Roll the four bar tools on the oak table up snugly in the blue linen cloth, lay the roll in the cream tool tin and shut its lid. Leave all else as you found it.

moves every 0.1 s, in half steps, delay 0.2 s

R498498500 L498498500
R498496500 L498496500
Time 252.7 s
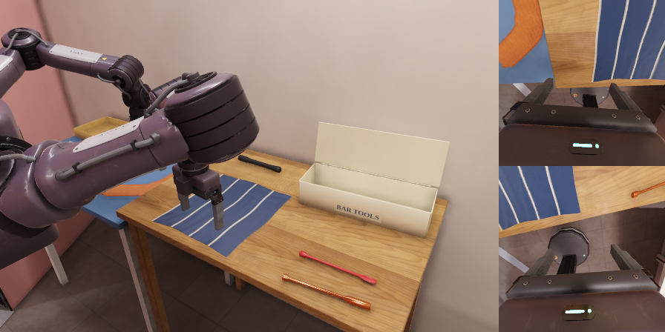C529 R471626414500600500574500432110e491539345 L423627490500600500574500432110e352537494

R498486498e501488504 L498486498e504488499
R498472498e501474504 L498472498e504474501
R496462497e501462506 L496462497e504464501
R496454497e499456504 L496454497e504458499
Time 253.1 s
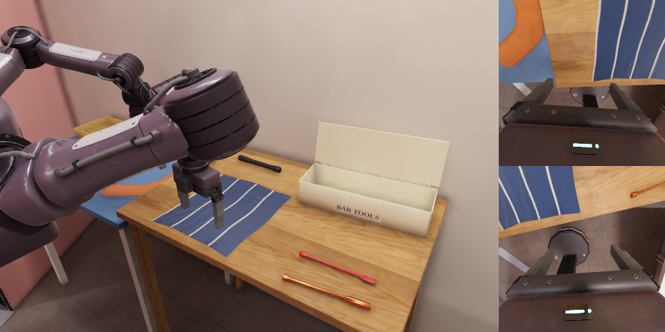C529 R471624414500600500574500432110e491538345 L423625490500600500574500432110e352536494

R498446500e497454504 L498446500e504456499
R498448500e499456504 L498448500e504458499
R498456500e501460504 L498456500e504460499
R498460500e501460504 L498460498e504462499
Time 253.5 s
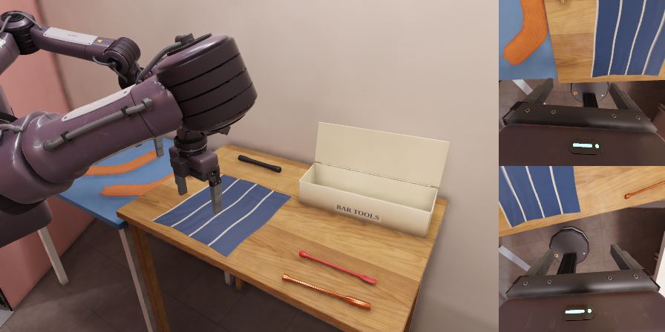C529 R471612414500600500574500432110e491526345 L423613490500600500574500432110e351524494

R498462498e501462506 L498462498e506462501
R496458497e501458504 L498458498e504460501
R496458497e501458504 L496458499e504460499
R498460498e501460506 L496460499e504462499
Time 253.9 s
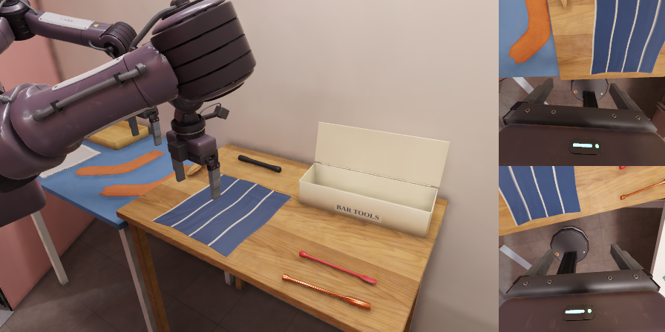C529 R471604414500600500574500432110e491519345 L423606490500600500574500432110e351518494

R498458500e501460506 L498460498e506462499
R498458500e501460506 L498460498e506462499
R498458500e501460506 L498458500e504460499
R498460498e501460504 L496458499e504460501
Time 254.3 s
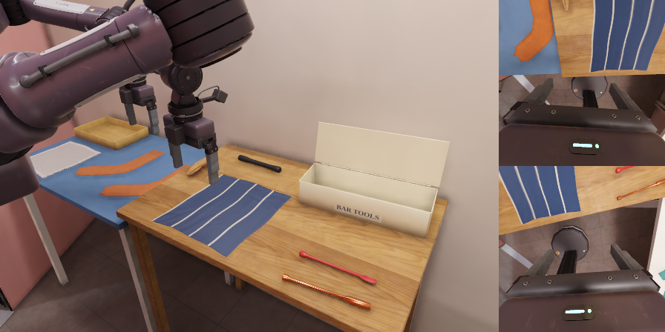C529 R471594414500600500574500432110e491508345 L423595489500600500574500432110e351506494

R496466497e501460506 L496466497e506464501
R496478497e501470508 L496478497e508474501
hold
hold
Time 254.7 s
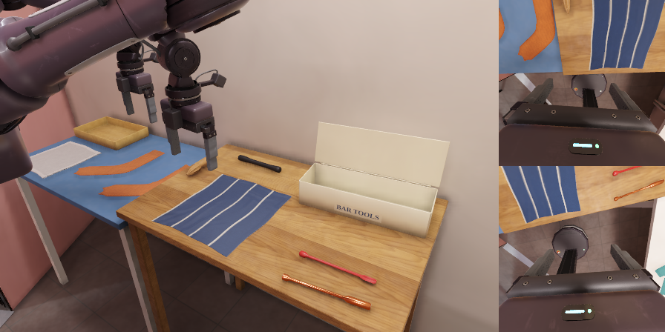C529 R471587414500600500574500432110e491500345 L423588489500600500574500432110e352498494

hold
R498496500
hold
hold
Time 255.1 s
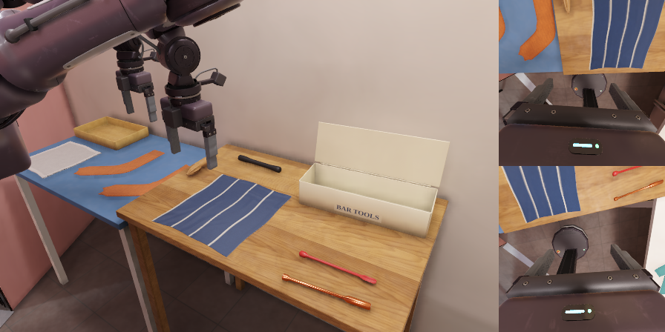C529 R471587414500600500574500432110e491500345 L423588490500600500574500432110e352498494

B503498500
B509496500
B515492500
B521489500
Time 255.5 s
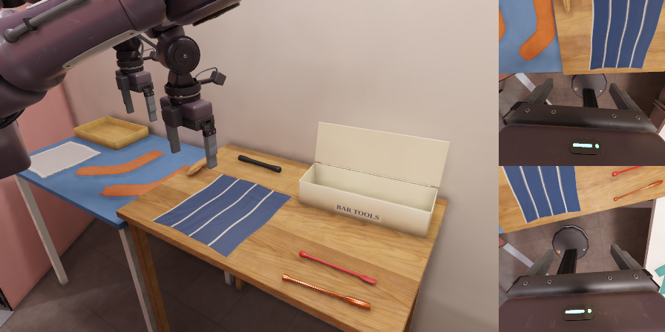C529 R472587414500600500574500432110e493500346 L424588490500600500574500432110e353498495

B527486500
B532484500
B536482500
B539480500
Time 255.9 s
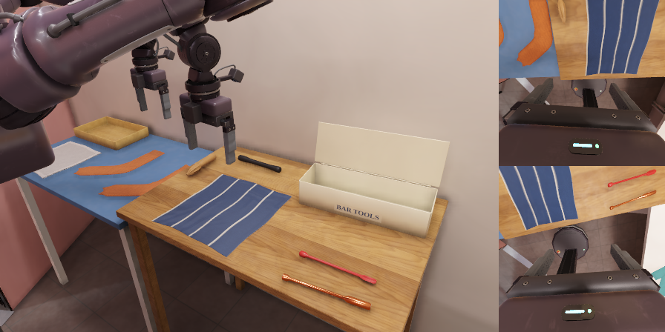C529 R482587418500600500574500432110e501500349 L434588494500600500574500432110e362498498

B542479500
B544478500
B546477499
B546476499
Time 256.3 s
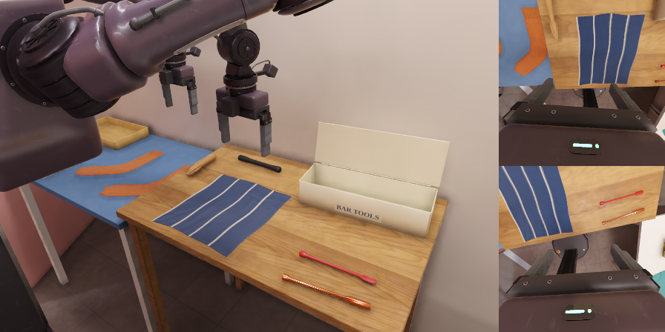C529 R504587426500600500574500432110e524500358 L456588502500600500574500432110e385498506

B545477500
B544478500
B542479500
B539480500
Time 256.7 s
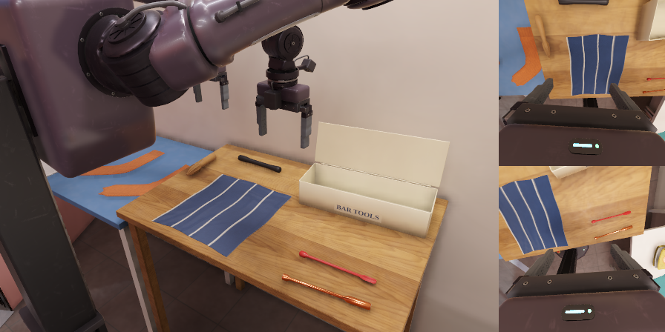C529 R526587434500600500573500432110e545500365 L478588510500600500574500432110e406498514

B535482500
B531484500
B526487500
B520490500
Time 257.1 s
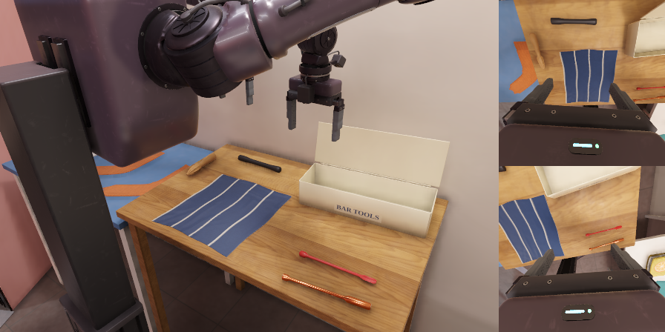C529 R543587440500600500574500432110e562500371 L495588516500600500574500432110e423498521

B514493500
B509496500
hold
hold
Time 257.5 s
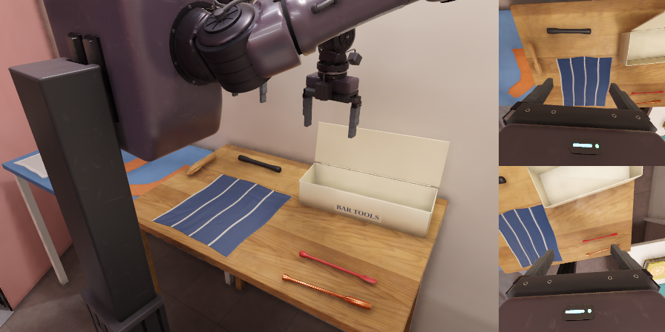C529 R550587443500600500573500432110e569500374 L502588519500600500574500432110e430498523

hold
hold
hold
R498514488500488500460e498498498 L503518509500512500460
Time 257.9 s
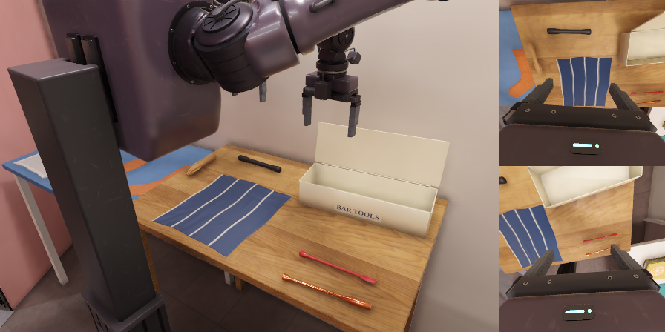C529 R549587443500600500574500432110e569500374 L501588519500600500574500432110e430498523

R494530475500476500460e502506488 L503534517500524500460
R493538467500468500460e505514483 L500546522500532500460
R490542462500464500500 L500550524500536500500
R490544460500462500460 L502552525500536498500
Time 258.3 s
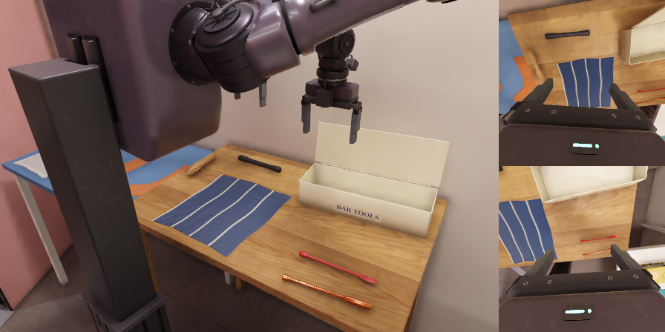C529 R549593439500600500583500445103e570501372 L502595522499600500562500421110e432500524

R492544460500462500460 L502552525500538498460
R492544460500462500460 L502552525500538500460
R490546460500462500462 L504552527502536500469
R490546462500462498500 L504552527502536498500e520536503
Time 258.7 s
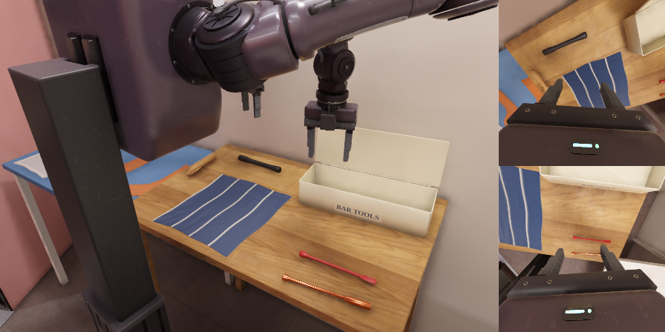C529 R547603430499600499596500471058e571506366 L503607528500600499537500407066e436505525

R492544462500462498500e502536474 L502552525500538498500e519542505
R490542462500464500500e501544468 L502552527500538500500e520544503
R490544460500464500500e499544467 L502552527500538500500e522542500
R492544460500462500500e497540469 L502552525500536500500e525538496
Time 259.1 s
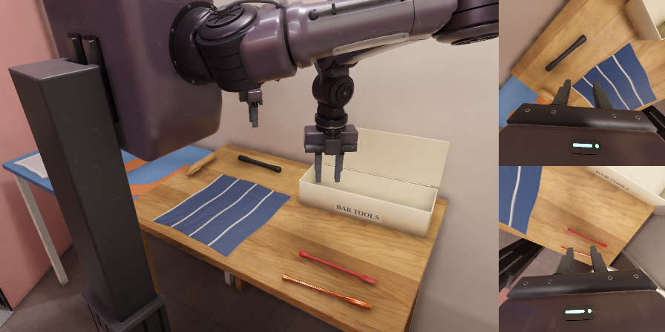C529 R545613422500600500600500500032e571514359 L505619534500600500509500400042e439513525

R492544462500462500500e493536467 L502552525500536498500e521542497
R492546462500462500500e491538468 L502552527500538498500e521546495
R490544462500462500500 L504552527502538500500
R490544462500462498500e489528466 L502552525502538500500e528548490
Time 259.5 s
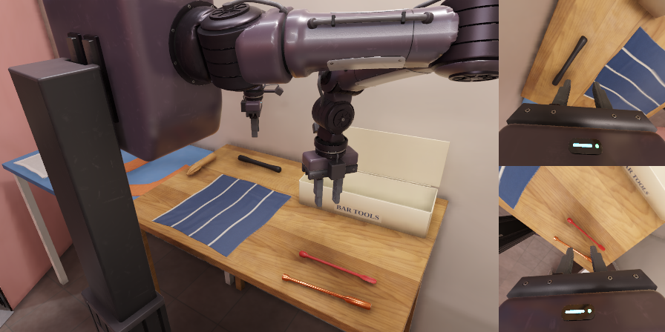C529 R544624413500600500596501529032e569523351 L506631540500600499480499402042e443522525

R492544460500462498500e485528467 L502552525500538498500e524556492
R492544460500462500500 L502552527500536498500e527554486
R492544462500462500500 L504550525500536498500e531552481
R490546462500462500500e486516475 L500544522500532500500e532544477
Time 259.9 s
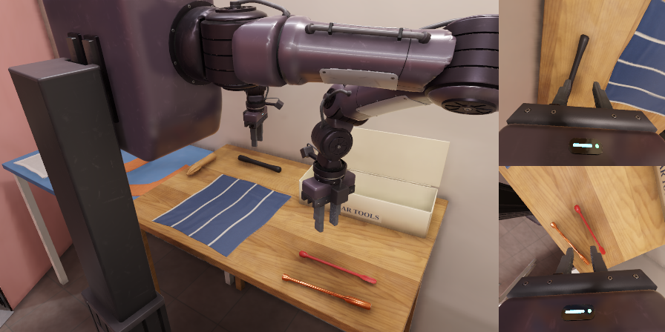C529 R542634405500600500584500555032e565529344 L507643546500600500453500412042e448533522

R492544462500462500500 L499534518502524500500e528536478
R490544460500462500500 L501518508502514498500
R492544464502462498500
R491536468502468500500 L496498499500500500500
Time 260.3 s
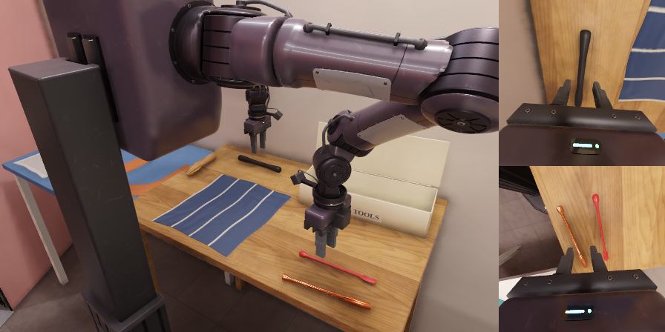C529 R541644396500600499564501577032e562531339 L508651550500600500438500422042e452540519

R492528474500474500500
R494516485e496508497
R498504498500496500500
R498498500
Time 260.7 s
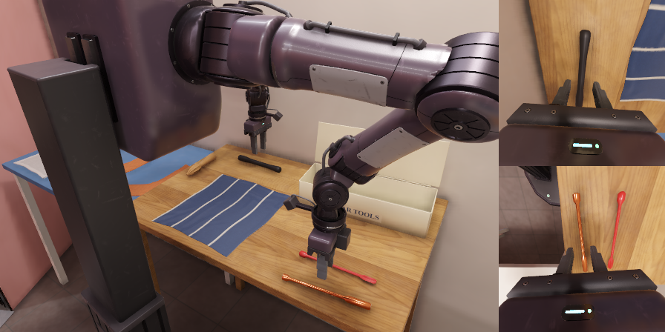C529 R540651391500600500549500587032e561532336 L508651550500600500438500422042e453540519

hold
hold
hold
R496498499 L494498497
R494498499 L490498496
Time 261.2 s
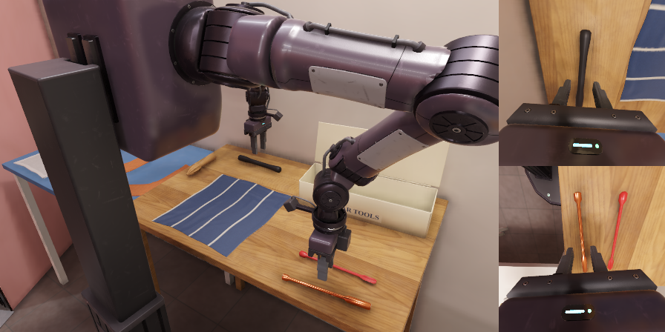C529 R540651391500600500548500587032e561532336 L508651550500600500438500422042e453540519

R494498499
hold
R496498499 L496498499
hold
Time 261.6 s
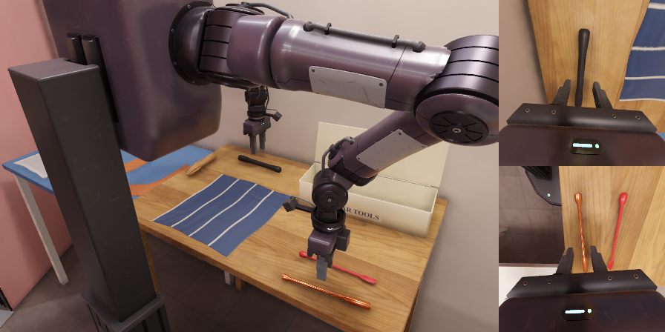C529 R539651391500600500549500587032e561532336 L507651550500600500438500422042e452539519

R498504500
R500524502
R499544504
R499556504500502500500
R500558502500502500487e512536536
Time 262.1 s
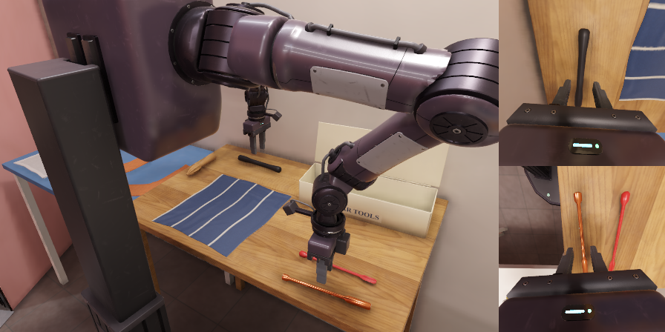C529 R540656391500600500549500587032e563535340 L507651550500600500438500422042e452539519

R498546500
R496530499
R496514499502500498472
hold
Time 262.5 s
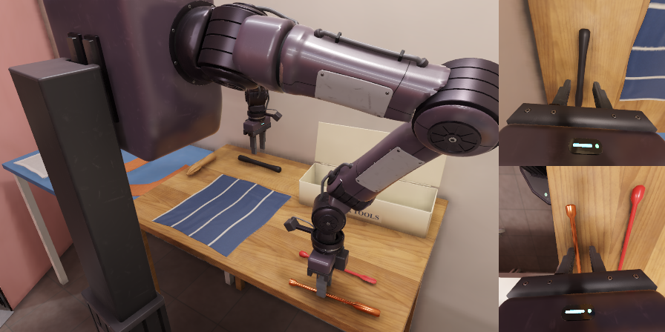C529 R540666392500600499549501587019e565541345 L507651550500600500438500422042e452539520

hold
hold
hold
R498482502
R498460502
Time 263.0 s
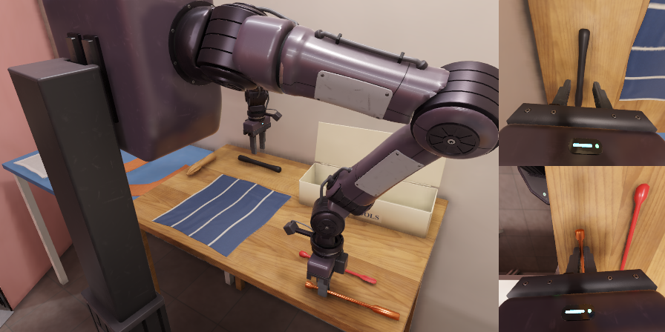C529 R540667392500600500549500587007e565541345 L507651550500600500438500422042e452539519

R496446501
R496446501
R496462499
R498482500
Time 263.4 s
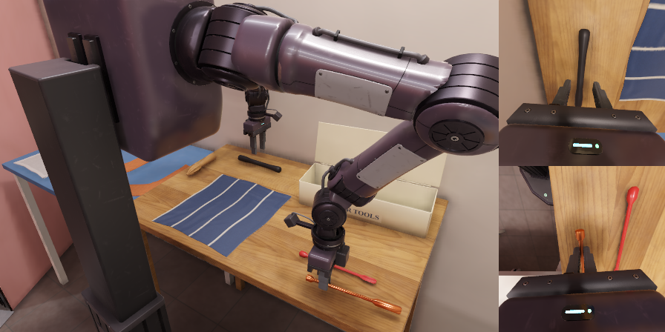C529 R540659392500600501550500587007e562536339 L507651550500600500438500422042e451539520

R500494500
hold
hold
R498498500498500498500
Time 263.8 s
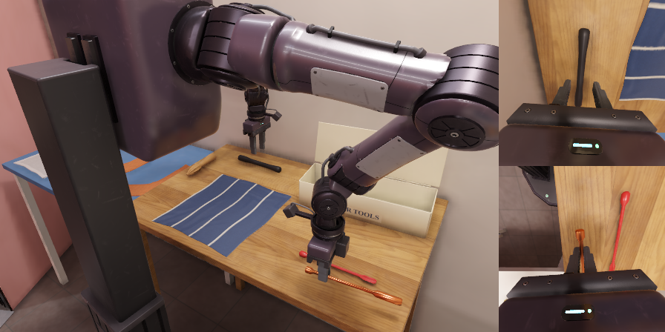C529 R540656392500600501549500587007e562535338 L507651550500600500438500422042e452539519

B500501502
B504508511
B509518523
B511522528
